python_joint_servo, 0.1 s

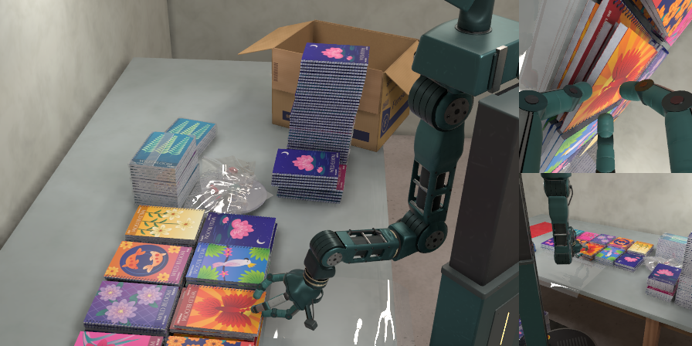R joints -76 -7 112 -8 -91 31, 249 355 72, 59 58 -56, 41 39 83, 34, tips 0 -25 153, 22 13 152, -22 13 153. Torso joints 715. Camera -687 1075 1215, 66 -51 -54, -62 -79 -1
arm.servo_j([-1.332, -0.118, 1.953, -0.143, -1.597, 0.541])
arm.gripper.move(0.034)
arm.move_thumb(0.000, -0.025, 0.153)
arm.move_index(0.022, 0.013, 0.152)
arm.move_middle(-0.022, 0.013, 0.153)
torso.move(0.715)

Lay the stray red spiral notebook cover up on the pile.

arm.servo_j([-1.307, -0.091, 1.924, -0.138, -1.592, 0.518])
arm.move_thumb(0.000, -0.025, 0.152)
arm.move_index(0.023, 0.013, 0.152)
